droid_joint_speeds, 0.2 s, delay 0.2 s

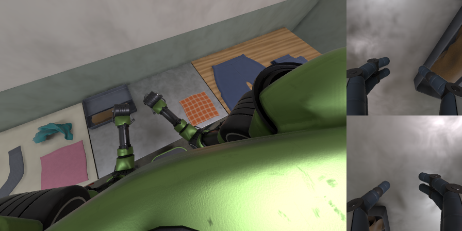R joints -26 2 104 -15 -68 -158, 501 -40 77, 0 0 -100, -100 -9 0, 54, tips 0 -36 146, 12 35 147, -12 35 147. L joints -16 -2 107 -24 -73 -142, 501 150 76, 0 0 -100, 93 38 0, 54, tips 0 36 145, 12 -35 147, -12 -34 146. Torso joints 680. Base. Head -24 67. Camera 87 -20 861, 35 -16 -92, -40 -92 0

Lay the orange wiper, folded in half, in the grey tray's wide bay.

[0.01, 0.00, 0.00, 0.01, 0.00, 0.00, 0.57, 0.000, 0.000, 0.000, 0.000, 0.000, 0.000, 0.000, 0.000, 0.000, -0.01, 0.00, 0.00, -0.01, -0.01, 0.00, 0.57, 0.000, 0.000, 0.000, 0.000, 0.000, 0.000, 0.000, 0.000, 0.000, 0.000, -0.073, -0.260, 0.01, 0.00, 0.00]
